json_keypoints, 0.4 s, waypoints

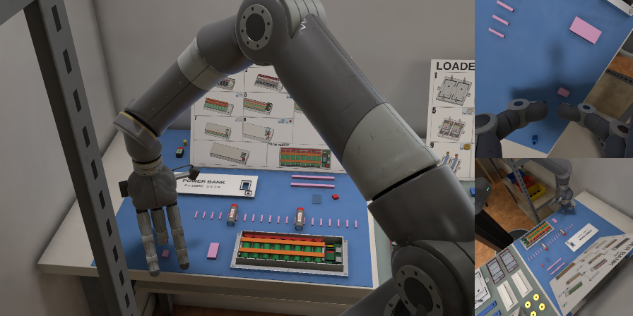R 682 80 54, -1 0 -100, -93 37 1, 10, tips 0 -20 158, 30 119 162, 0 14 159, -30 118 163. Base. Camera -150 449 860, 67 -47 -57, -60 -79 -5
{"arm": {"points": [683.7, 80.3, 173.8, 696.4, 74.9, 53.6, 668.0, 86.1, 54.0], "thumb": [0.0, -19.8, 157.6], "index": [30.3, 119.3, 161.7], "middle": [0.0, 14.0, 159.2], "ring": [-30.3, 117.6, 163.1]}, "base": [0.0, 0.0, 0.000]}

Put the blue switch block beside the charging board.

{"arm": {"points": [753.0, 168.3, 171.0, 764.6, 165.1, 50.7, 735.0, 172.6, 51.5], "thumb": [0.0, -18.8, 157.6], "index": [30.3, 124.4, 156.9], "middle": [0.0, 16.1, 160.0], "ring": [-30.3, 125.3, 156.6]}, "base": [-0.1, 0.0, 0.000]}
